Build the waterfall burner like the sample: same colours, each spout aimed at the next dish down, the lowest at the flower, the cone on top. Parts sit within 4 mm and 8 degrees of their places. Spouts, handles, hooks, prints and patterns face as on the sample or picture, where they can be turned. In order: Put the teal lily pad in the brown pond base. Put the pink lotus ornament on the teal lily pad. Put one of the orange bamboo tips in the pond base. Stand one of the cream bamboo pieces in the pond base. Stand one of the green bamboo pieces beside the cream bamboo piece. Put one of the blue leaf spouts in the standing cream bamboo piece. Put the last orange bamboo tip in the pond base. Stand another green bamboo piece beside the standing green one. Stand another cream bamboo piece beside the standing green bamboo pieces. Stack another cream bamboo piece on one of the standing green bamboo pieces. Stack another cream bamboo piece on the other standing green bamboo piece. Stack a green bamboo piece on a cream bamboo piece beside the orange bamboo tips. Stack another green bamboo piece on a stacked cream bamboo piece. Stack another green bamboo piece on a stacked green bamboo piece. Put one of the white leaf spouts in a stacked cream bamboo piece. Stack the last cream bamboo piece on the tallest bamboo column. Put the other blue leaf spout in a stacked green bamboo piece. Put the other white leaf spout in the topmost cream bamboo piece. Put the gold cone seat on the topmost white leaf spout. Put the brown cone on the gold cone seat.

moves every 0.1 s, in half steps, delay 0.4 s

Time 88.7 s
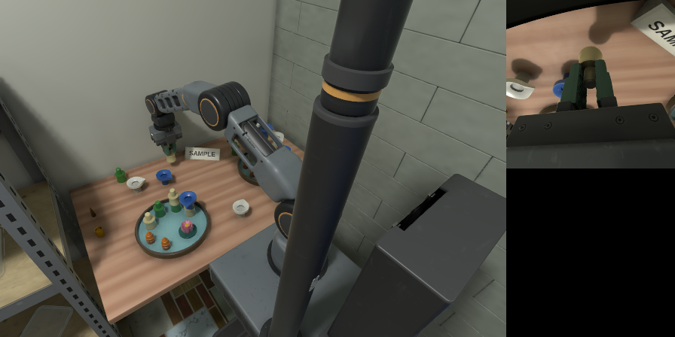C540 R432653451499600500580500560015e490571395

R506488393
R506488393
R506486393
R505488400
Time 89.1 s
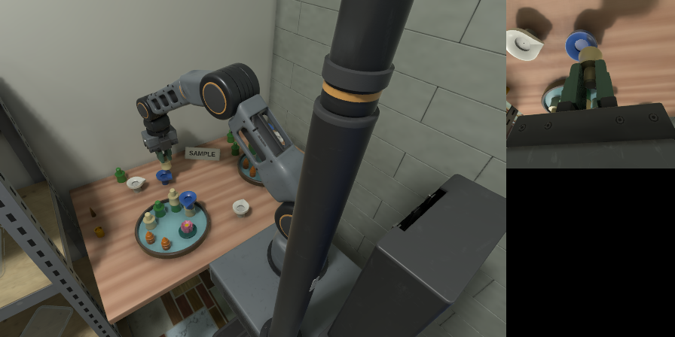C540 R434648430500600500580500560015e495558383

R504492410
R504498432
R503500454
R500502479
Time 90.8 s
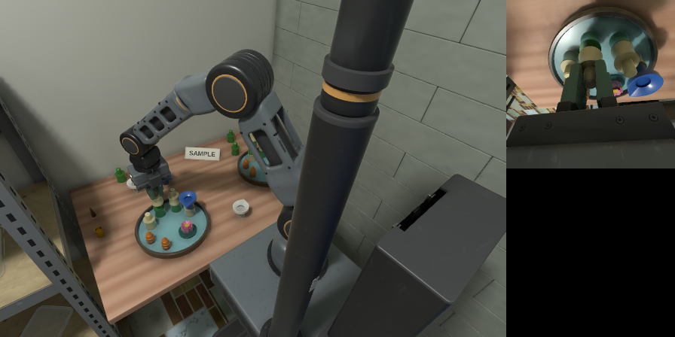C540 R436651395500600500580500560015e498550368

hold
hold
R500502500500500500511
R500500500
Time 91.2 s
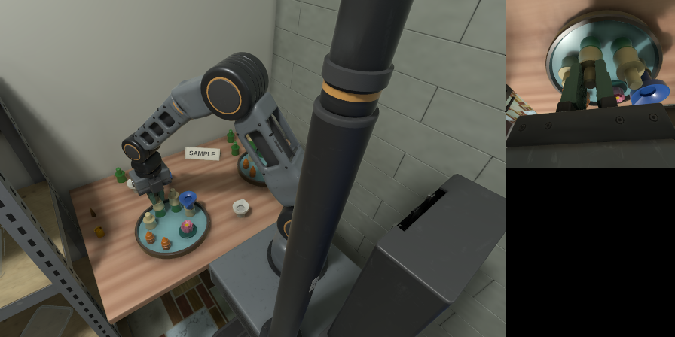C540 R436654395500600500580500560015e497551369

hold
hold
hold
hold
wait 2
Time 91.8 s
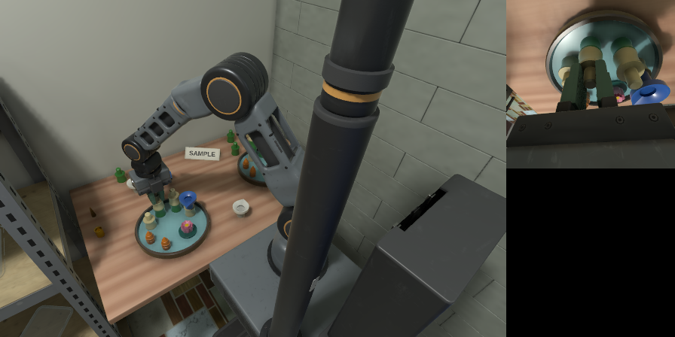C540 R436655395500600500580500560024e497551369

R501478501
R499458501500500500506
R487448512501500501500
R473458524503500503500
R452482546504500504500
R436506561507500504500
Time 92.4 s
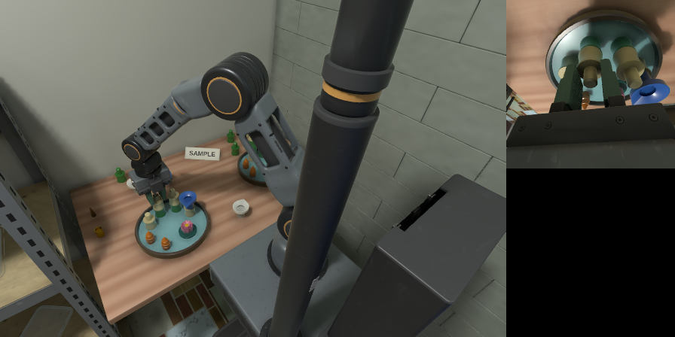C540 R436652395500600500580500560026e499550368

R425520573510500506500
R422522573510500509500
R424522574512500511500
R421522574513500509500
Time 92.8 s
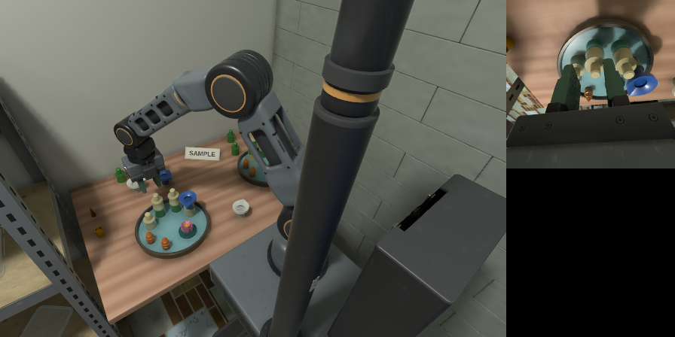C540 R429645401498600502580500560032e495553371

R420522576513500509500
R422522573510500509500
R428524570509500508500
R436522561509500508500
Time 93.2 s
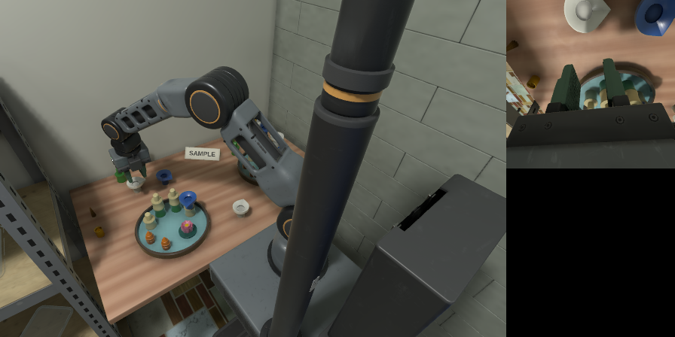C540 R413650416492599510580500560032e484566378

R451520547
R468516530504500504500
R484510515
hold
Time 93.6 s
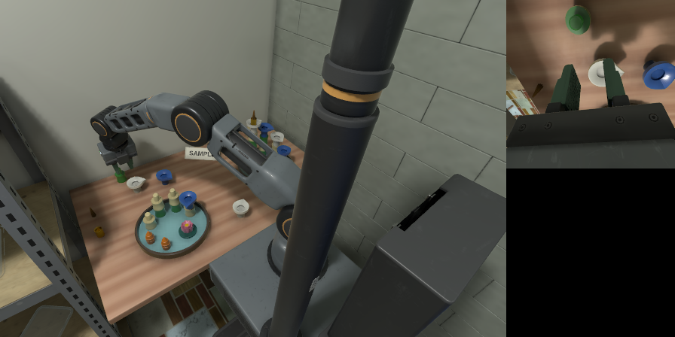C540 R397654431487598517580500561032e474584385

hold
hold
R499508499
R497516497
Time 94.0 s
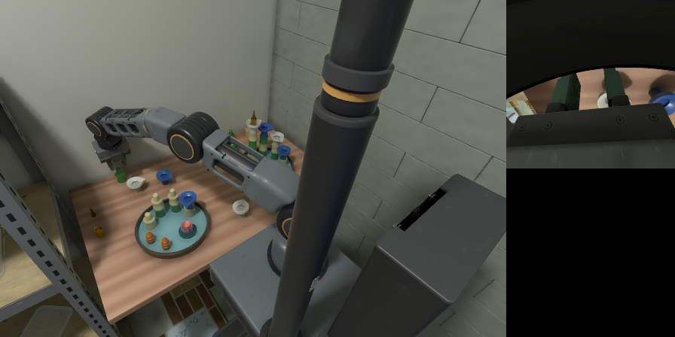C540 R391657436485597519580500561032e472593387

R499522499
R500524500
R500526500
R500526500500500500477
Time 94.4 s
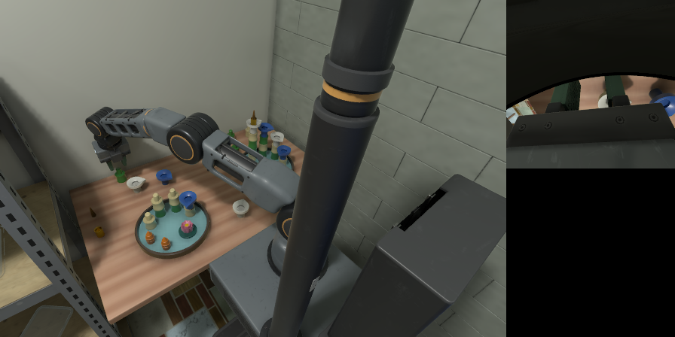C540 R391658436485597519580500561032e471593387

R500520500
R500510500
hold
R500500500
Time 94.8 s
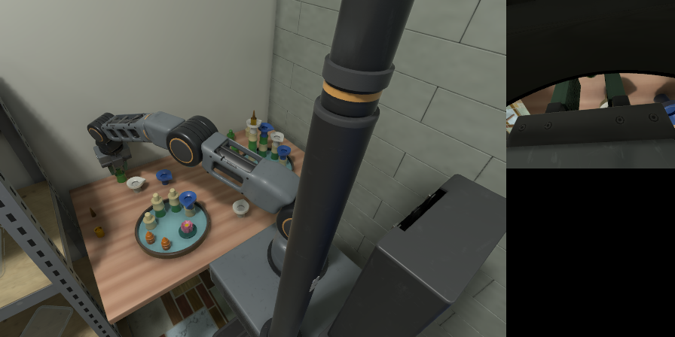C540 R391663436485597519580500561032e471596387

hold
hold
hold
hold
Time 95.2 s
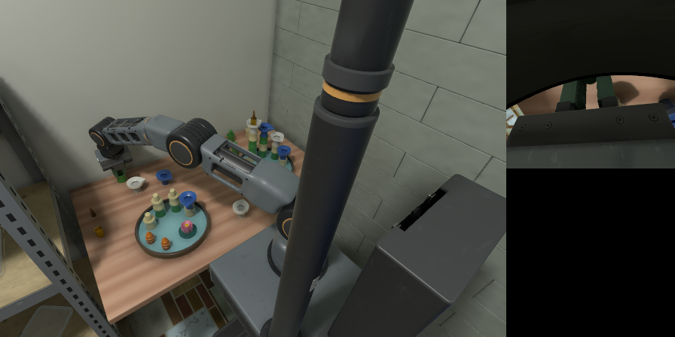C540 R391665436485597519580500561015e470596387

R501478499
R505454494
R520432475
R535428454
R550438432
R560458420
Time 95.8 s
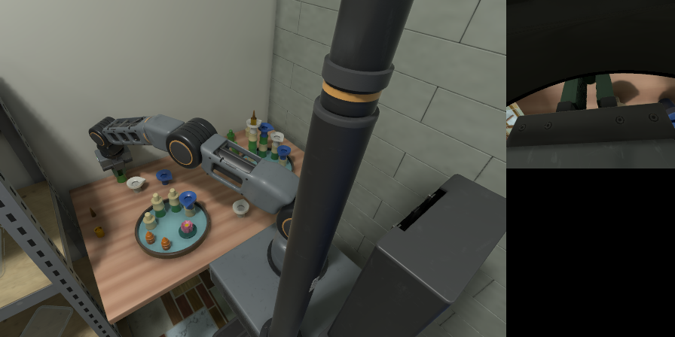C540 R391663436485597519580500561015e471593387

R567474412
R568480411
R568484408
R567484409
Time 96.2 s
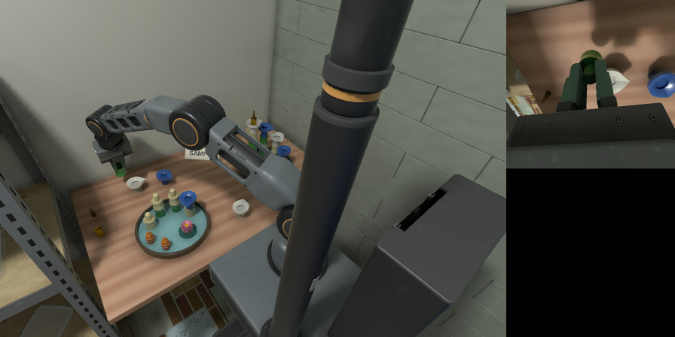C540 R399650425485597520580500561015e480570379

R567486412
R567486412
R563486417
R558490423
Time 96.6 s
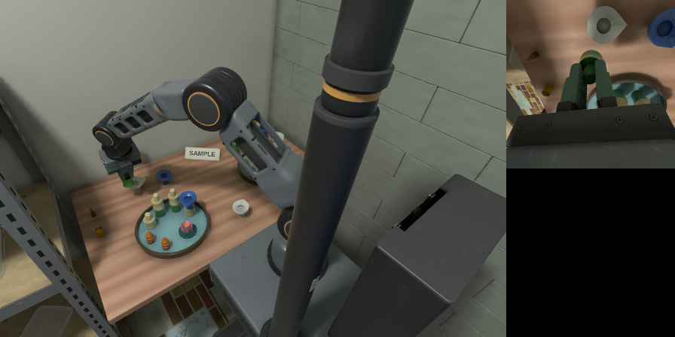C540 R413646407485597520580500560015e492555368

R542502444
R523514465
R509512484
hold
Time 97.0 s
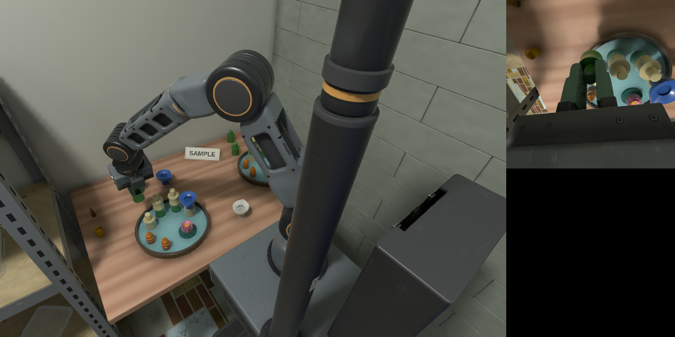C540 R427643389485597520580500560015e504546360

hold
hold
R500512503
R501522501
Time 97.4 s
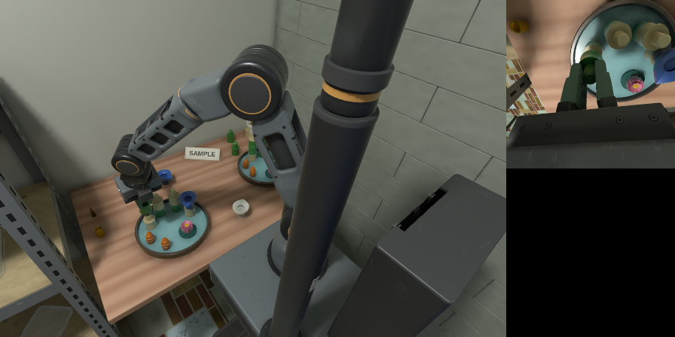C540 R432644382485597520580500560015e505545358

R501528501
R500528500
R500526500
R500524500
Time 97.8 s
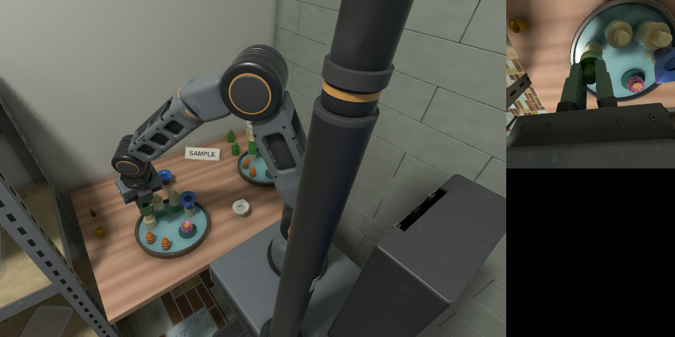C540 R432646383485597520580500560015e504545358

R500520500
R500514500
hold
hold
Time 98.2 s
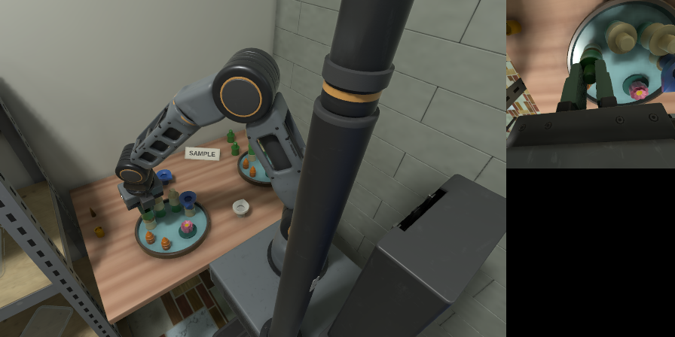C540 R432652383485597520580500560015e501547359

R500502500500500500511
R500500500
hold
hold
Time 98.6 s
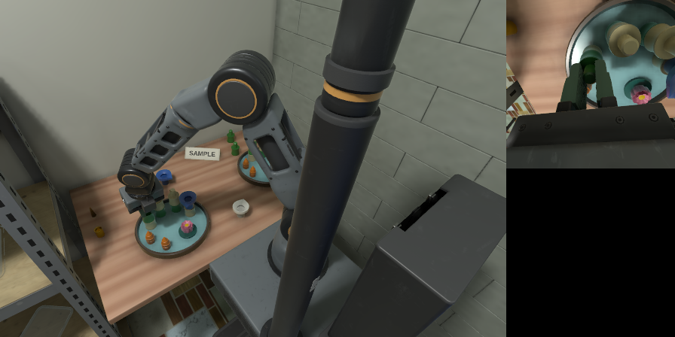C540 R432654383485597520580500560015e500548359

hold
hold
hold
hold
R500478500
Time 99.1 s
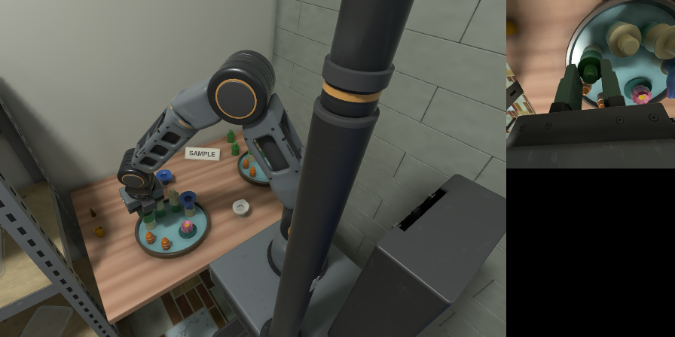C540 R432654383485597520580500560026e500548359

R503456503499500499506
R511440515
R521444534499502499500
R536460561497504497500
R550482582496506496500
R558492591494506495500
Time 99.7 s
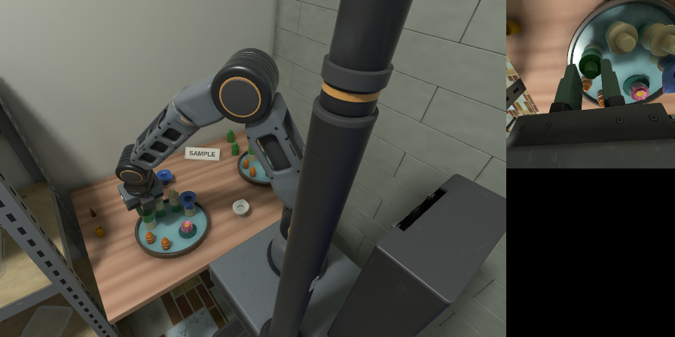C540 R433648383486597519580500560026e505545359

R558492591494508495500
R557492593494508495500
R558492594493508493500
R558494594491510495500
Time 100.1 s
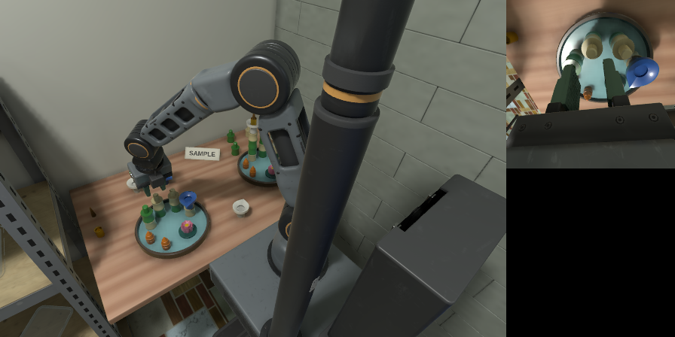C540 R441641397488598517582500558032e511543363

R557492593491510495500
R558494591493510493500
R558492591493510493500
R558492591490512494500
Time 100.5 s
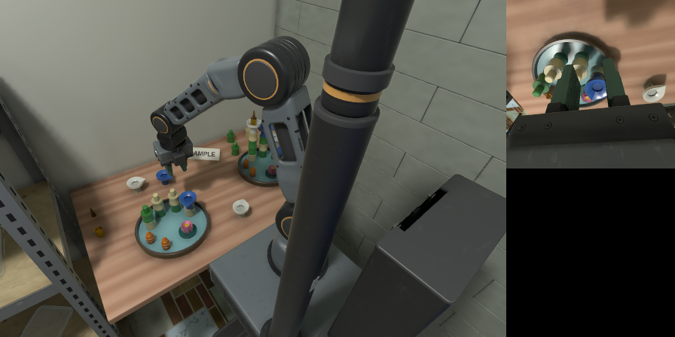C540 R452639416492599512585500553032e514544369

R557492593490510494500
R557494593491510495500
R557494590491510495500
R558492591491510495500
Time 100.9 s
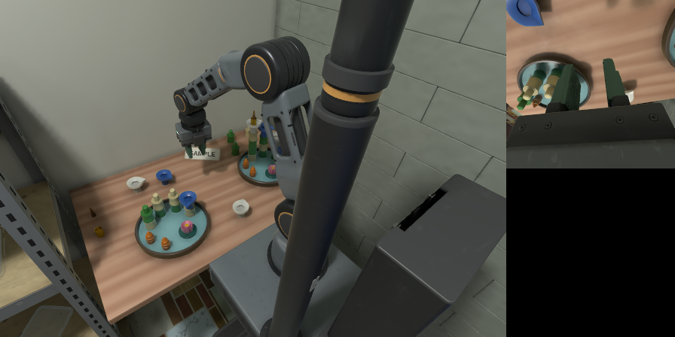C540 R464637435497600506588500547032e514546379

R557494593491510495500
R557502590493510496500
R555512586493508496500
R547536576493508496500
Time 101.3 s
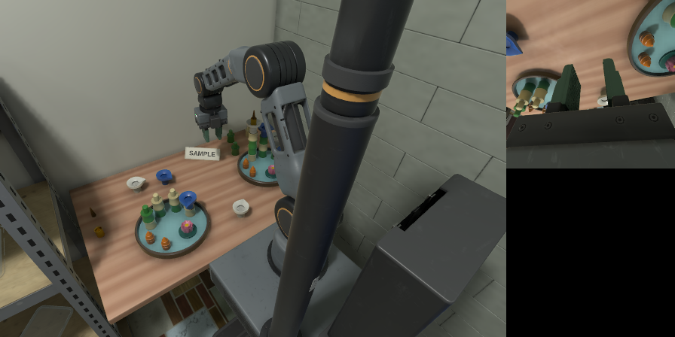C540 R476636455500600498592500540032e515552391

R536560561494506498500
R522578535494506498500
R509584514496506499500
R500572503499504499500
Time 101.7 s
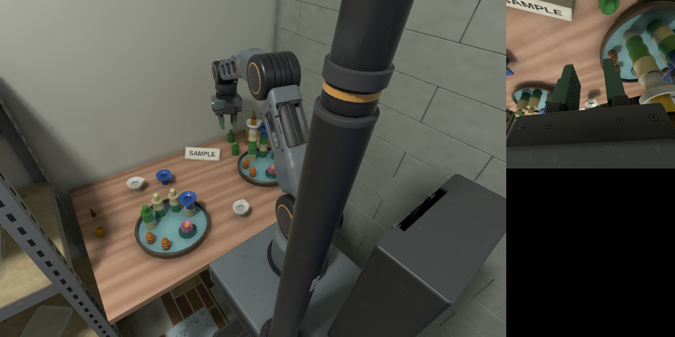C540 R487637474503600491594500534032e516563405

R499548499
R499524499500500500500
hold
hold
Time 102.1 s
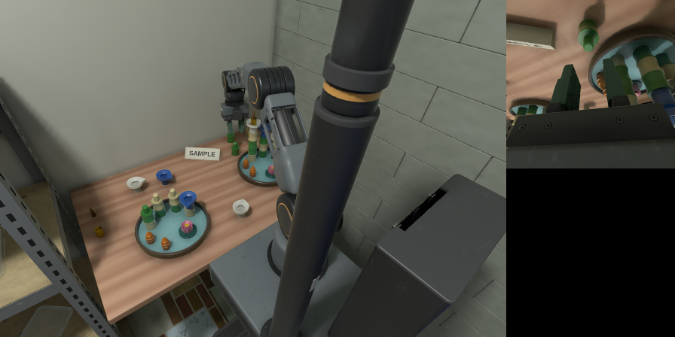C540 R491653480504599487595501530032e516573413

hold
R500508500
R499516499
R500522497
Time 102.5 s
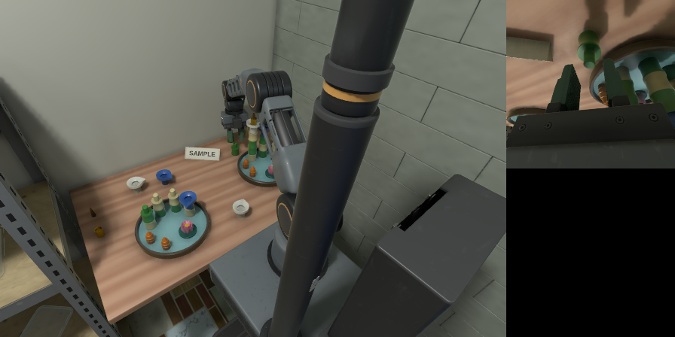C540 R491658480504599487595500530032e515574414

R499524499
R500524500
R500522500500500500477
R500518500
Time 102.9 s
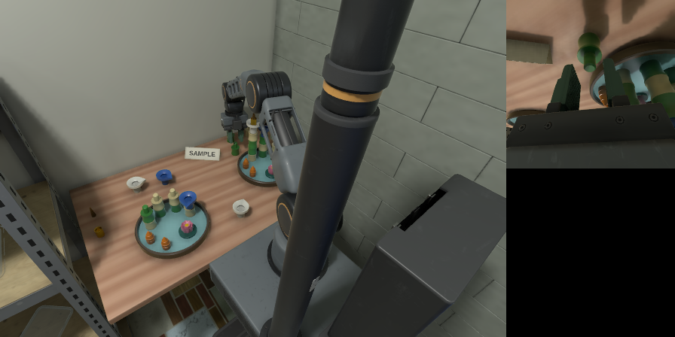C540 R491660480504599487595500530032e515575414

R500512500
hold
hold
hold
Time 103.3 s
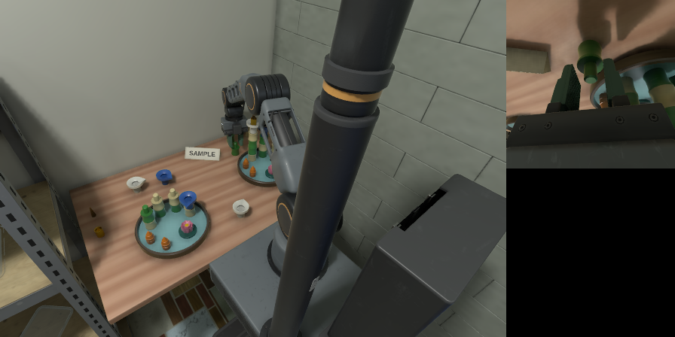C540 R491665480504599487595500530032e515577415

hold
hold
hold
R495482493
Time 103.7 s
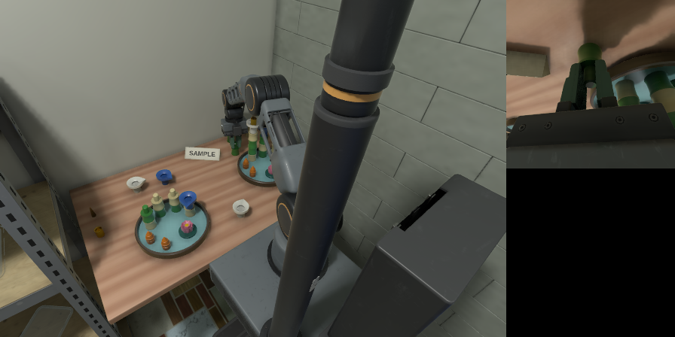C540 R491666480504599487595500530015e515578415

R489466482
R473458458
R458460436
R445462420
R444466413
R442468412
